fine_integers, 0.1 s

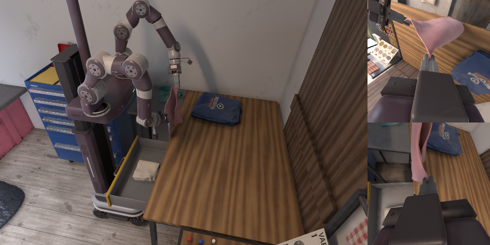R 382 -38 1026, 31 75 -58, 89 -2 45, 3. L 399 151 1145, 22 -50 -84, 5 86 -50, 3. Base. Camera 641 -1040 1865, -12 76 -64, 98 19 3
38244,-3829,102602,-16342,-19885,-12670,299,39893,15148,114543,-102,28148,-7663,291,0,0,0

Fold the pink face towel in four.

38679,-5058,103740,-16804,-20357,-12959,0,40174,14873,114342,-2249,28103,-8202,0,-5,2,0
